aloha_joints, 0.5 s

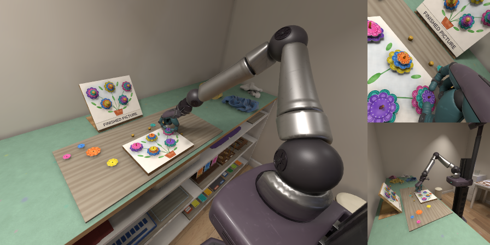R joints 37 57 46 102 -74 10 22, 587 55 42, 0 0 -100, 84 54 0, 12, tips 16 28 107, 18 64 108, 6 45 63, -10 43 56, -22 42 51. Torso joints 743. Base. Camera -3 366 542, 69 -47 -56, -51 -86 9
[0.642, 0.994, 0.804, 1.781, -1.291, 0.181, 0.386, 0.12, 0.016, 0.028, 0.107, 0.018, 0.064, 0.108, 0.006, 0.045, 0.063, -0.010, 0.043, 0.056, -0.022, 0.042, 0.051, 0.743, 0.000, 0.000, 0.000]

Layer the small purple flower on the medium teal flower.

[0.671, 0.987, 0.848, 1.786, -1.258, 0.214, 0.347, 0.14, 0.016, 0.026, 0.107, 0.017, 0.066, 0.108, 0.006, 0.045, 0.063, -0.010, 0.043, 0.056, -0.021, 0.042, 0.051, 0.742, 0.000, 0.000, 0.000]
